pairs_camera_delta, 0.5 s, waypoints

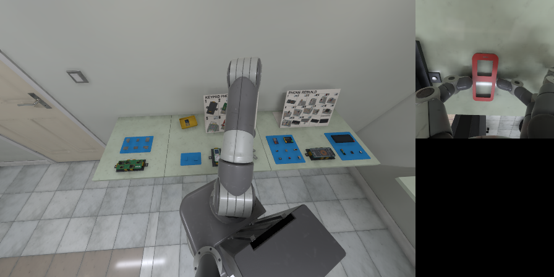R 220 126 1018, 0 57 82, 100 -4 3, 45, tips 0 -35 158, 30 124 158, 0 33 160, -30 124 157. Base. Head -28 55. Camera 916, 0 -57 -82

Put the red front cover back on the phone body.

position x=+0 y=+0 z=+1 grip=-8 thumb thumb_x=+0 thumb_y=+3 thumb_z=+0 index index_x=+0 index_y=+1 index_z=-1 middle middle_x=+0 middle_y=-5 middle_z=+0 ring ring_x=+0 ring_y=+0 ring_z=+0 | base forward=+0 left=+0 turn_left=+0.0
